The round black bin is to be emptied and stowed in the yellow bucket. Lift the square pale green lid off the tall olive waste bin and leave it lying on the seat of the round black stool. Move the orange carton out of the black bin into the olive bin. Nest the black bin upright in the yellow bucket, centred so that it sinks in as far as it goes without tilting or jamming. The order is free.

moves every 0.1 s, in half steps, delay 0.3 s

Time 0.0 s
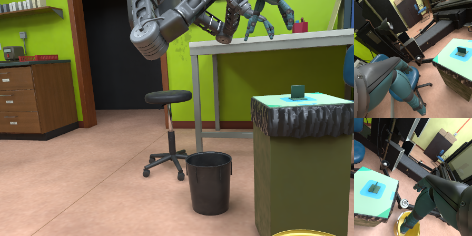C511 R578478501501600500595499469096t515488623i521606624m504606625r487607622e480481499 L601480620500600501405499531096t515512623i521394624m504394625r487393622e575466712

hold
R500504500 L500504500
R500514500e500514500 L500514500e500514500
R500528500e502530500 L500530500e500530500
R500542500e500542500 L500542500e500542500
R500552500e496546501 L500550500e498546502
R500552500e496546501 L500550500e497546504
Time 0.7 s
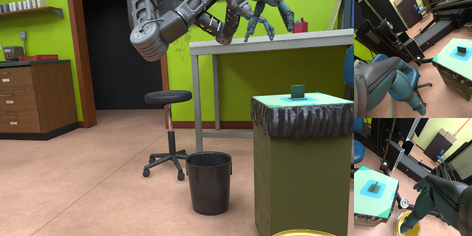C511 R578479501501600500595499469096t515488623i521606624m504606625r487607622e480482499 L601481620500600501405500531096t515512623i521394624m504394625r487393622e575467712

R500548500e498544502 L500548500e498544502
R500540500e500542500 L500540500e500542500
R500542500e500542500 L500542500e500542500
R500540500e500542500 L500542500e500542500
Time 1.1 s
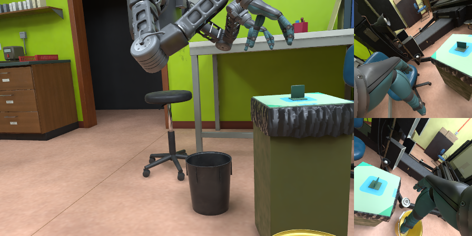C511 R578489501501600500595499469096t515488623i521606624m504606625r487607622e480492499 L601492620499600501405499531096t515512623i521394624m504394625r487393622e575477712

R500540500e500542500 L500542500e500542500
R500540500e500540500 L500540500e500540500
R500540500e500540500 L500538500e500540500
R500538500e500540498 L500538500e500540500
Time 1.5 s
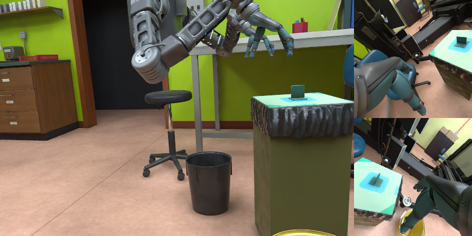C511 R578498501501600500595499469096t515488623i521606624m504606625r487607622e479501500 L601501620500600501405499531096t515512623i521394624m504394625r487393622e575486713

R500536500e502540498 L500536500e502540498
R500530500e507538497 L500530500e505538497
R500516500e505524497 L500516500e505524497
hold
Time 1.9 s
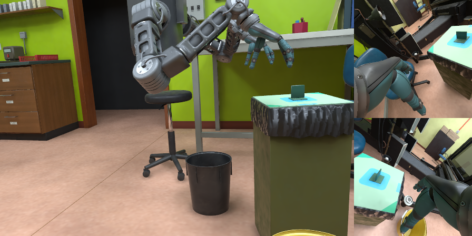C511 R578508501501600500595499469096t515488623i521606624m504606625r487607622e480509500 L601510620500600501405499531096t515512623i521394624m504394625r487393622e575494713

hold
hold
hold
L500502498t500499500i500501500m500501500r500501500
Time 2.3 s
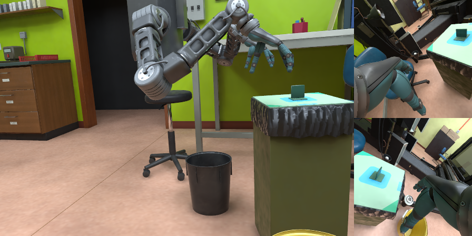C511 R578511501501600500595499469096t515488623i521606624m504606625r487607622e481514499 L601513620500600501405500531096t515512623i521394624m504394625r487393622e575499712

L506498481500506498500t500489501i500512501m500512500r500512500
L512492458498514498500t500488501i500514501
R500500498 L519488432497522495500t500485501i500513500m500512500r500512500
L523488413497528493500t500487500i500512500m500512500r500512500
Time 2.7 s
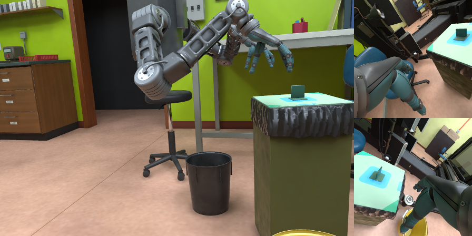C511 R578511501501600500595499469096t515488623i521606624m504606625r487607622e480514499 L601513619500600501405499531096t515511623i521396625m504395625r488394622e575499712

L522488402497534493500t500488500i500512500m500512500r500512500
L522490402495536495500t500488500i500512500m500512500r500512500
L522494406495536495500t500489500i500512500m500512500r500512500
L519496408495536495500t500490500i500505500m500512500r500512500
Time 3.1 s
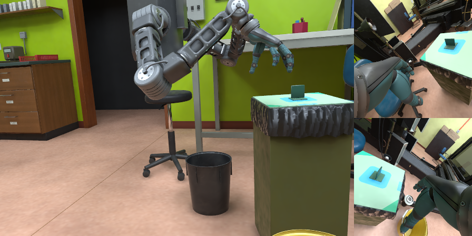C511 R578511501501600500595499469096t515488623i521606624m504606625r487607622e480514499 L605511604503600499412503547065t515493624i521414625m504412625r488412622e580500702

L517498412495536495500t500492500i500505500m500505500r500505500
L516500415495536495500t500498500i500503500m500504500r500504500
L513504419494536497500t500501500i500501500m500501500
L511508423494536497500t500496499i500503499m500504499
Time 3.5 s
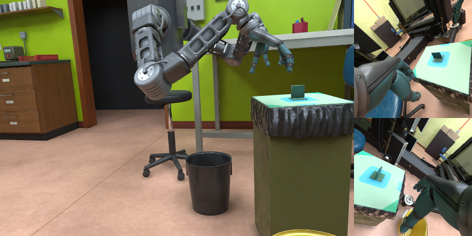C511 R578511501501600500595499469096t515488623i521606624m504606625r487607622e480514499 L609509584505600495428507569038t515480624i521426625m504427625r488427622e584499689

L510512427494536497500t499500500i500501500m500501500
L507512428496536499500t500495499i500503500m500501500
L505514430496536499500t501491498i500505499m500502499
L505516432496536499500t500500501i500499500m500499500
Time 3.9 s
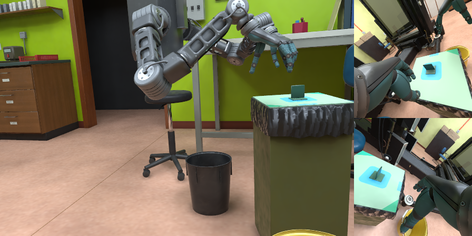C511 R578511501501600500595499469096t515488623i521606624m504606625r487607622e480514499 L612510568506599491446510583034t515478624i521429625m504429625r488429622e586498677

L504516434496536499500t500503501i500498500m500499500
L504516434496536499500i500497501
L506516436496536497500t500502500
L505516440496534497500
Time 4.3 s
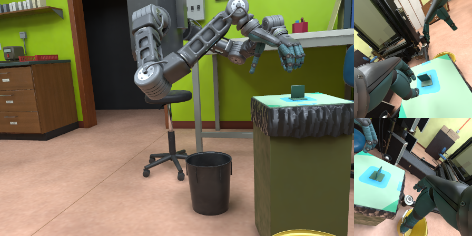C511 R578511501501600500595499469096t515488623i521606624m504606625r487607622e480514499 L613513551503599487473513595027t515473624i521431625m504430625r488429622e586496666

L503512452496526499500
L502508466498518500500
L501504484
L501502496
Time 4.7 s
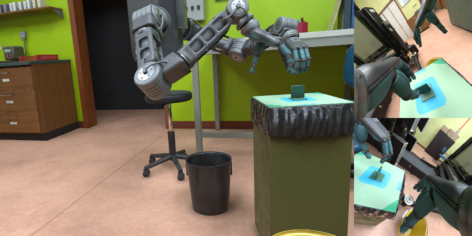C511 R578511501501600500595499469096t515488623i521606624m504606625r487607622e480514499 L614517538500599485498515599032t515477624i521430625m504429625r488429622e584493653

L500500500500500500500
hold
hold
L504516501
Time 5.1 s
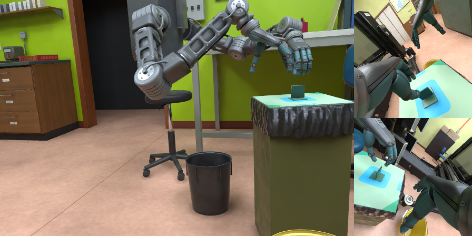C511 R578511501501600500595499469096t515488623i521606624m504606625r487607622e480514499 L614517535499599484503516599032t515477624i521430625m504429625r488429622e583491647

L506534499
L504546499
L502548498t500495500i500505500m500504500r500505500
L502548500
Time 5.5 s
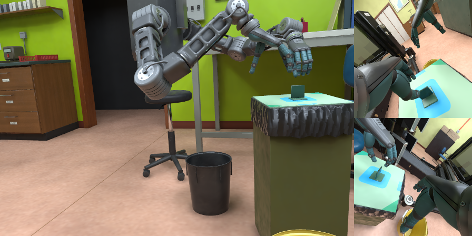C511 R578511501501600500595499469096t515488623i521606624m504606625r487607622e480514499 L615520535499599484503516599032t515477624i521430625m504429625r488429622e583491647

L502544500t500495500i500506500m500504500r500505500
L500538500t500495500i500504500m500504500r500505500
L500530500i500503500m500504500
L500518500t500495499i500504499m500501500r500502500
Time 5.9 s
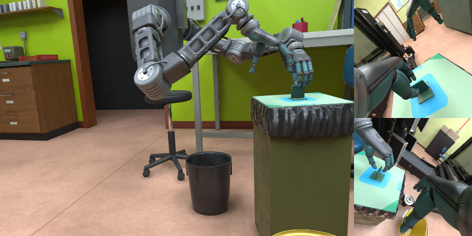C511 R578511501501600500595499469096t515488623i521606624m504606625r487607622e480514499 L616529535499599484503516599024t515473624i521434626m504433625r488433622e581495646

Lt500499500i500501500m500502500
hold
Lt500497500i500504500m500504500r500505500
Lt500496500i500505500m500504500
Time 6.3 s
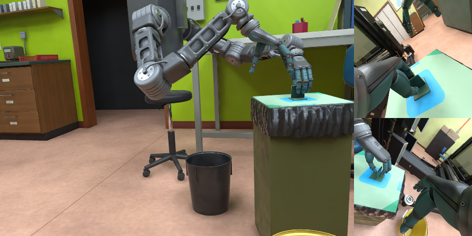C511 R578511501501600500595499469096t515488623i521606624m504606625r487607622e480514499 L616535535499599484503516599015t515468624i521439625m504436625r488437622e579497646

Lt500496500i500505500m500504500r500506500
Lt500496500i500505500m500505500r500506500
Lt500496500i500506500m500505500r500506500
Lt500496500m500505500r500505500
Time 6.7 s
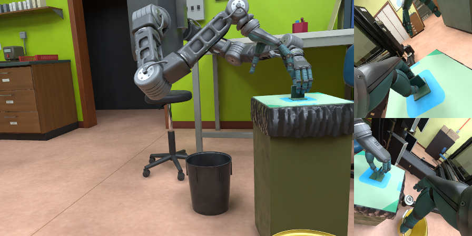C511 R578511501501600500595499469096t515488623i521606624m504606625r487607622e480514499 L616535535499599484503516599009t515465624i521442625m504440625r488441622e579497646

Lt500501500i500500499m500505500
Lt500493498i500506498m500501499r500504500
Lt502481492i499512495m500503497
Lt503470486i498518493m500506496
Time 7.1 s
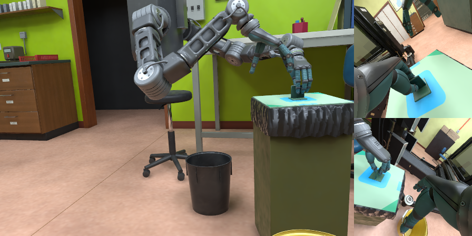C511 R578511501501600500595499469096t515488623i521606624m504606625r487607622e480514499 L616534535499599484503516599002t515463625i521446626m504445626r488448622e579497646

L500498500t504468484i498519491m501508496
L500476500t504470486i500520491m501509496e509488506
L499452506r500501499e516482513
L495428526e522484533
